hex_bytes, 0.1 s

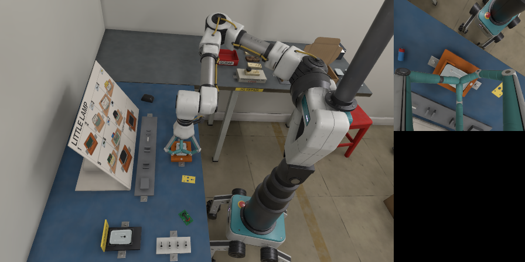R 33 865 633, 0 100 -1, 8 -1 -100, 1, tips 0 -6 164, 6 4 165, -6 4 165. Base. Camera 864, 9 74 66, 99 -12 0

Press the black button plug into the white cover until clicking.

7F67FF7E9800800800E798007EE808800800800800800800800800800
